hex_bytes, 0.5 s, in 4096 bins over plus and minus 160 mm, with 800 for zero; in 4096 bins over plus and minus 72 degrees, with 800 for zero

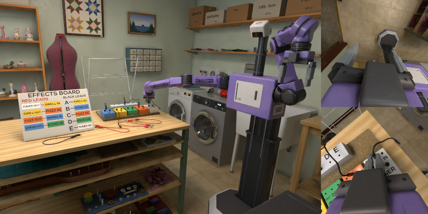R -90 452 1861, -3 75 66, 100 0 4, 11. L 552 109 870, 0 100 0, -51 0 86, 94. Base. Camera 1413, 1 26 97, 100 -3 0

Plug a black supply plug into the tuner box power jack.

8B882B6AC7F0801815FFF800800800800800800000800800800
